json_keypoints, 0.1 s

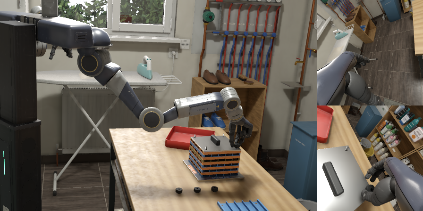R 517 -584 144, -1 0 -100, 100 1 -1, 26, tips 16 25 124, 24 66 125, 6 66 124, -10 40 66, -22 39 60. L 336 358 363, 0 0 -100, -100 0 0, 96, tips 15 12 123, 21 -106 124, 4 -106 125, -13 -107 122, -28 -104 102. Base. Camera -905 -1400 746, 72 63 -28, 67 -74 6
{"right": {"points": [517.8, -584.2, 264.2, 493.9, -584.3, 144.4, 540.3, -583.7, 144.1], "thumb": [16.2, 25.1, 124.2], "index": [24.0, 66.5, 125.1], "middle": [6.3, 66.5, 124.5], "ring": [-9.9, 40.4, 65.7], "little": [-21.6, 38.9, 60.0]}, "left": {"points": [336.1, 358.2, 483.3, 277.8, 357.9, 363.5, 393.8, 358.0, 363.2], "thumb": [15.0, 12.0, 123.1], "index": [21.1, -105.7, 124.2], "middle": [4.0, -106.2, 125.3], "ring": [-12.5, -106.9, 121.5], "little": [-28.1, -104.4, 102.2]}, "base": [0.0, 0.0, 0.000]}

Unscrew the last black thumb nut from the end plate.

{"right": {"points": [518.7, -609.6, 264.6, 495.3, -609.7, 144.6, 541.5, -609.1, 144.5], "thumb": [14.7, 26.5, 123.9], "index": [23.9, 66.7, 125.1], "middle": [6.2, 66.9, 125.0], "ring": [-10.0, 40.4, 65.2], "little": [-21.4, 38.9, 60.0]}, "left": {"points": [335.9, 357.4, 483.5, 277.6, 357.3, 363.7, 393.6, 357.4, 363.4]}, "base": [0.1, 0.0, 0.000]}
